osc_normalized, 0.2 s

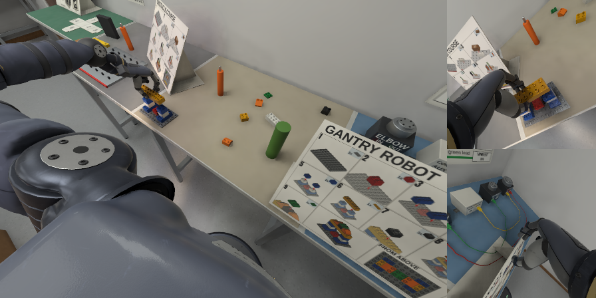R 484 -259 327, -2 -1 -100, 20 -98 1, 46, tips 15 16 124, 23 77 125, 6 77 126, -10 40 66, -22 39 60. L 383 617 113, 0 -1 -100, -100 3 0, 25, tips 15 -27 124, 24 -68 125, 6 -68 125, -10 -42 56, -22 -42 51. Base. Head 37 56. Camera 106 43 558, 44 33 -83, 60 -80 0

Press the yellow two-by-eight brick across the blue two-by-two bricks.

[0.000, 0.000, 0.000, 0.000, 0.000, 0.000, 0.03, 0.000, 0.000, 0.000, 0.000, 0.000, 0.000, 0.000, 0.000, 0.000, 0.000, 0.000, 0.000, 0.000, 0.000, 0.000, -0.007, 0.006, 0.006, 0.000, 0.000, 0.000, 0.77, 0.000, 0.000, 0.000, 0.000, 0.000, 0.000, 0.000, 0.000, 0.000, 0.000, 0.000, 0.000, 0.000, 0.000, 0.000, 0.000, 0.000, 0.000, 0.000, 0.000]
